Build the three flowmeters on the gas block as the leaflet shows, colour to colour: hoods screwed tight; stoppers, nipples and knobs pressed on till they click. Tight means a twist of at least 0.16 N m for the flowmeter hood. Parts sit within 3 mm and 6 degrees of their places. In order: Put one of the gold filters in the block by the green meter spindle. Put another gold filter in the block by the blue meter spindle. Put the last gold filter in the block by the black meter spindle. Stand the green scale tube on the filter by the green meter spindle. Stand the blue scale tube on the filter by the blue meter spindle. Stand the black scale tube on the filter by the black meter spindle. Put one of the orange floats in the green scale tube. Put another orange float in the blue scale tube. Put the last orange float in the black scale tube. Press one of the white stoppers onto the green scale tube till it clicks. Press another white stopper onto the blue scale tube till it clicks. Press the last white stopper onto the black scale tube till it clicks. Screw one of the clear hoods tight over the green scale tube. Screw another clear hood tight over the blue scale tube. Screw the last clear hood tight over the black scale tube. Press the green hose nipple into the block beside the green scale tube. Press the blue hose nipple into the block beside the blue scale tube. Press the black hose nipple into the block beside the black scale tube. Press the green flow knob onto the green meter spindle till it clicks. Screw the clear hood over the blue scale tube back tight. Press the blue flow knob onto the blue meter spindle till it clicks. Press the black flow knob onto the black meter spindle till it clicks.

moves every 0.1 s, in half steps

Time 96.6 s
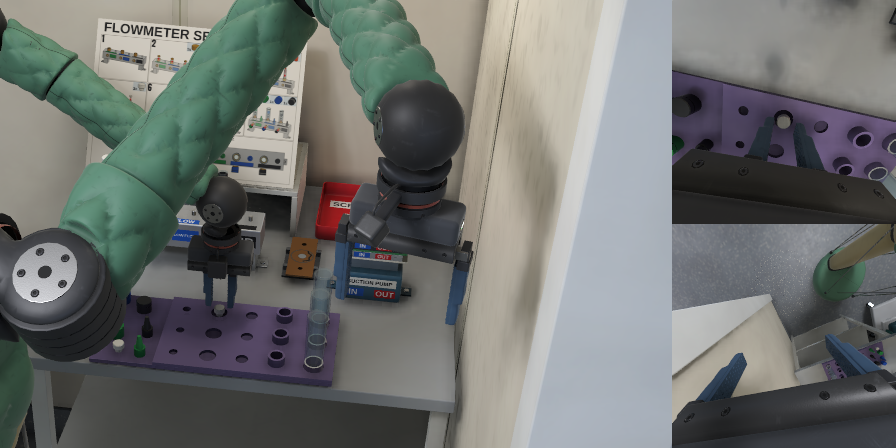C532 R526678491500600500404500529110e497630610 L467808659500600500600500492029e359689679

L497526501
L496512500
L496502498
hold
L496496498500500500471
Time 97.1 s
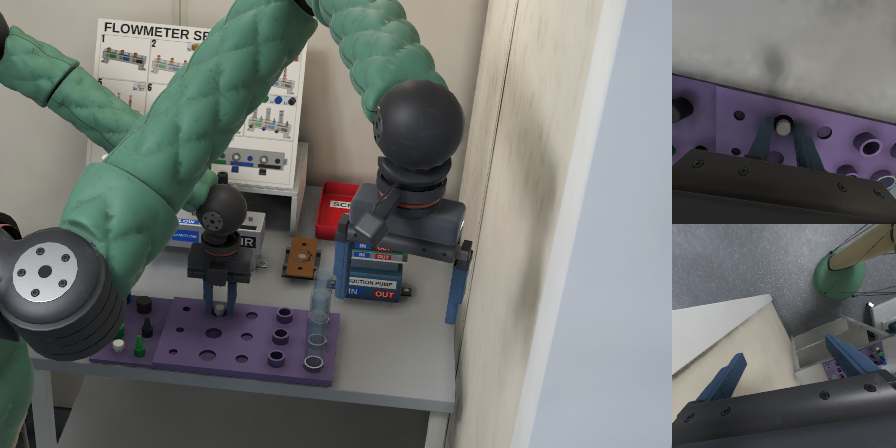C532 R526678491500600500404500529110e497630610 L467812659500600500600500492029e360691679

hold
hold
L498498499
hold
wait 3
L497474501e501490498
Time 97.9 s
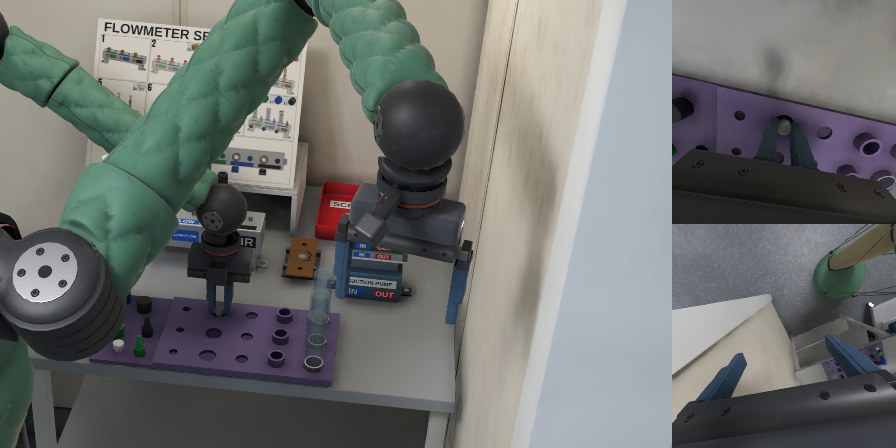C532 R526678491500600500404500529110e497630610 L467812659500600500600500492017e360691679

L494446503e493476501
L485418519e472462505
L473406537e458460509
L462406552e446464511
L455412565e441466511
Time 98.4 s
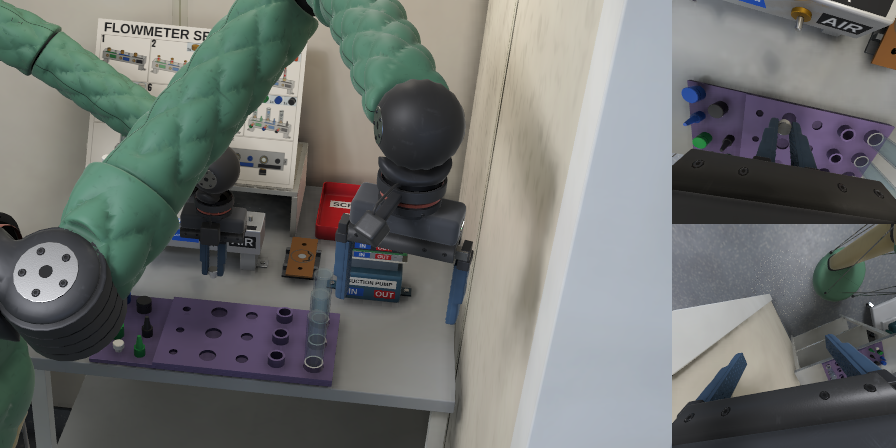C532 R526678491500600500404500529110e497629610 L463795665500600500600500492017e350679681

L453422570e442472509
L450424575e443474508
L449430577e442480507
L449432577e444486506
L448432579e450488504
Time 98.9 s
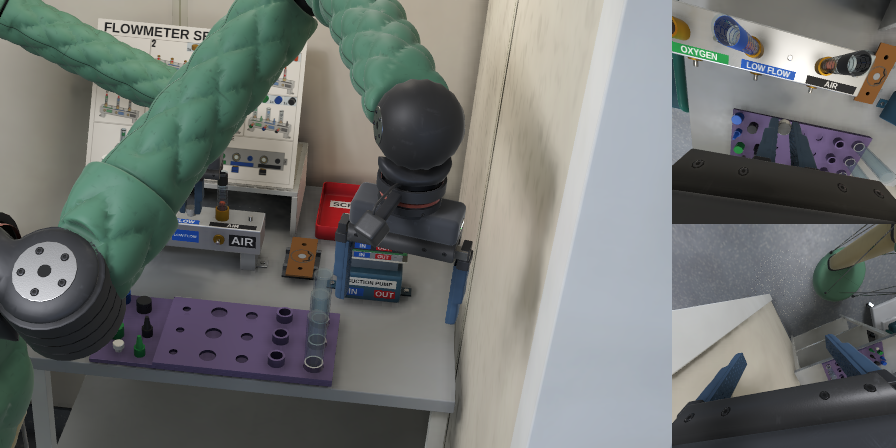C532 R526678491500600500404500529110e497630610 L451775685500600500600500492017e332669683

L447432580e451488503
L447436576e456490501
L451448569e467498502
L463472551e482508504
L479498530e495516504
